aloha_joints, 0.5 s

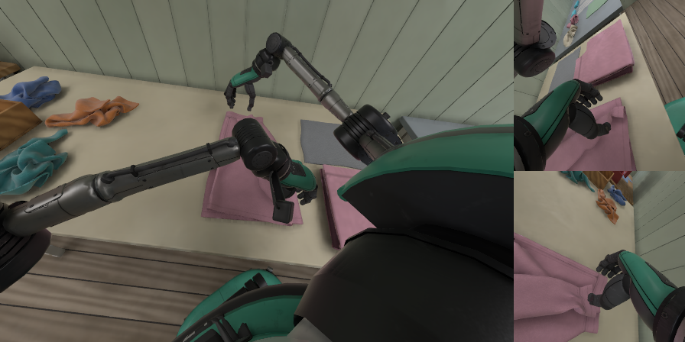R joints 62 49 -33 69 81 -76 -41, 619 -349 106, 1 0 -100, 71 71 1, 49, tips 15 15 124, 21 79 125, 4 79 125, -12 80 122, -28 82 110. L joints 82 -6 -87 100 78 -61 -8, 228 -255 91, 0 -1 -100, 36 93 -1, 50, tips 14 -15 124, 21 -79 125, 4 -79 125, -13 -79 122, -28 -82 109. Torso joints 219. Base. Head -35 45. Camera 132 -47 461, 46 -41 -79, -57 -82 9
[1.423, -0.101, -1.514, 1.739, 1.366, -1.057, -0.142, 0.52, 0.014, -0.015, 0.124, 0.021, -0.079, 0.125, 0.004, -0.079, 0.125, -0.013, -0.079, 0.122, -0.028, -0.082, 0.109, 1.079, 0.854, -0.571, 1.212, 1.418, -1.329, -0.717, 0.52, 0.015, 0.015, 0.124, 0.021, 0.079, 0.125, 0.004, 0.079, 0.125, -0.012, 0.080, 0.122, -0.028, 0.082, 0.110, 0.219, 0.000, 0.000, 0.000, -0.611, 0.785]

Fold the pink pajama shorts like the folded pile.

[1.490, 0.021, -1.445, 1.845, 1.397, -1.098, -0.040, 0.52, 0.015, -0.014, 0.124, 0.021, -0.080, 0.125, 0.004, -0.080, 0.125, -0.013, -0.080, 0.122, -0.028, -0.082, 0.109, 1.079, 0.855, -0.571, 1.213, 1.418, -1.330, -0.716, 0.52, 0.015, 0.015, 0.124, 0.021, 0.079, 0.125, 0.004, 0.079, 0.125, -0.012, 0.080, 0.122, -0.028, 0.081, 0.110, 0.219, 0.000, 0.000, 0.000, -0.610, 0.785]
